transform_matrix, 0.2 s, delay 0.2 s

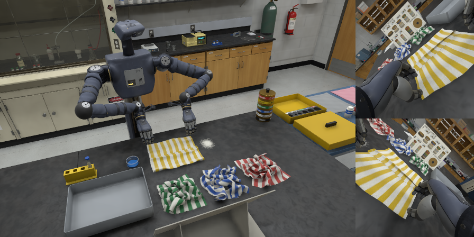R 432 -31 60, 19 1 -98, 98 6 19, 39, tips 15 20 124, 21 73 125, 4 74 125, -12 74 122, -28 77 109. L 456 213 61, 18 -5 -98, -95 24 -18, 38, tips 15 -20 124, 21 -73 126, 4 -73 126, -13 -74 122, -28 -76 109. Base. Camera 1549 -281 899, -79 31 -52, 40 92 -5
right matrix: -0.057 0.981 0.186 0.432 0.998 0.055 0.014 -0.031 0.003 0.187 -0.982 0.060; gripper: 0.039; thumb: 0.015 0.020 0.124; index: 0.021 0.073 0.125; middle: 0.004 0.074 0.125; ring: -0.012 0.074 0.122; little: -0.028 0.077 0.109
left matrix: -0.249 -0.952 0.179 0.456 -0.968 0.245 -0.048 0.213 0.002 -0.185 -0.983 0.061; gripper: 0.038; thumb: 0.015 -0.020 0.124; index: 0.021 -0.073 0.126; middle: 0.004 -0.073 0.126; ring: -0.013 -0.074 0.122; little: -0.028 -0.076 0.109
base: 0.000 0.000 0.000

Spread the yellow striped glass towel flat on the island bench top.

right matrix: -0.053 0.997 0.049 0.436 0.999 0.053 0.004 -0.031 0.002 0.050 -0.999 0.036
left matrix: -0.249 -0.967 0.048 0.462 -0.968 0.249 -0.014 0.213 0.002 -0.050 -0.999 0.037; gripper: 0.039
